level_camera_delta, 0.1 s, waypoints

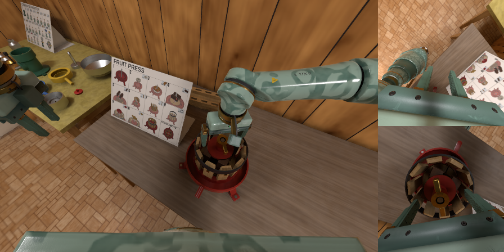R 107 422 265, -1 100 1, -99 -1 -16, 110. L -364 309 241, -1 100 1, 2 -1 100, 40. Base. Camera 630, 0 80 61, 100 0 0

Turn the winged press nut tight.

R502500494499500499500 L500501500 B500500500
